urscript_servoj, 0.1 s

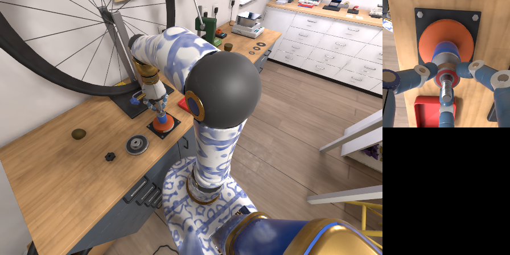R joints 3 -1 3 109 1 72 11, 408 6 125, 0 1 -100, 98 -18 0, 26, tips 0 -20 146, 18 11 146, -18 11 146. Torso joints 441. Base. Camera -1 111 554, 47 -32 -83, -57 -82 0
servoj([0.0489, -0.0239, 0.0585, 1.9025, 0.0122, 1.2626, 0.1867])
rq_move(209)
set_thumb([0.000, -0.020, 0.146])
set_index([0.018, 0.011, 0.146])
set_middle([-0.018, 0.011, 0.146])
set_torso([0.441])
set_base([0.000, 0.000, 0.0000])

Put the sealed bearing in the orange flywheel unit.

servoj([0.0490, -0.0162, 0.0578, 1.9409, 0.0120, 1.2149, 0.1854])
rq_move(237)
set_thumb([0.000, -0.009, 0.141])
set_index([0.003, 0.002, 0.139])
set_middle([-0.004, 0.005, 0.140])
